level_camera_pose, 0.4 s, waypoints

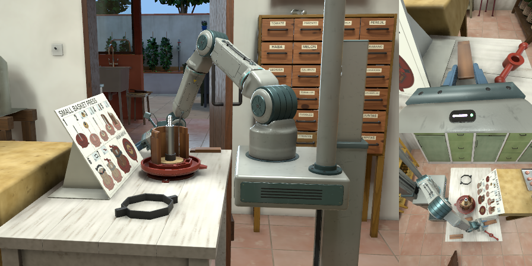R -283 437 1672, -84 53 -7, -9 -2 100, 37. Base. Camera 456, 0 21 98, 100 0 0
R429609668416553493491498600037 B500500500

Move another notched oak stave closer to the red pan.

R436601673417554485481498598027
